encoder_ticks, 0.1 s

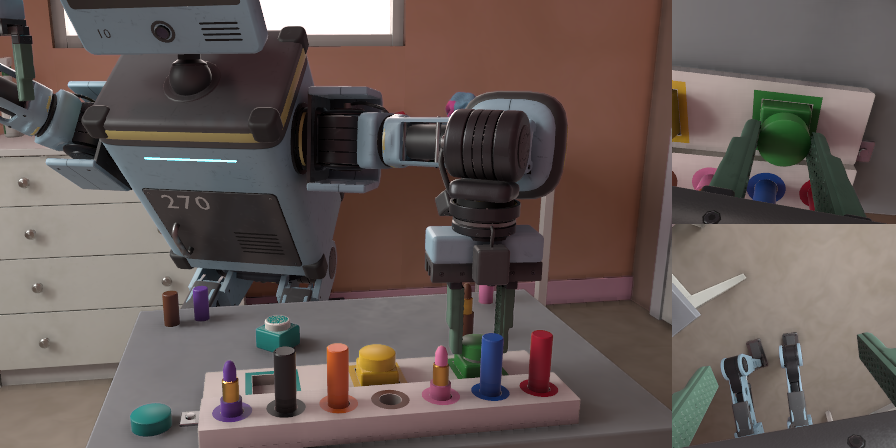R joints 163 35 -79 96 -57 115 -108, 455 -166 303, 0 0 -100, 0 -100 0, 110. L joints 137 69 -90 83 -88 97 31, 556 501 52, 0 0 -100, -27 96 0, 37. Torso joints 190. Base. Camera 1221 516 346, -94 -24 -25, -25 97 -1
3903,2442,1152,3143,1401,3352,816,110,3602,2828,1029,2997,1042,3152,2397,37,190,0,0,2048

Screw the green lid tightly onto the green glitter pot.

3901,2443,1151,3143,1400,3351,816,110,3593,2828,1034,2997,1039,3148,2073,27,190,0,0,2048
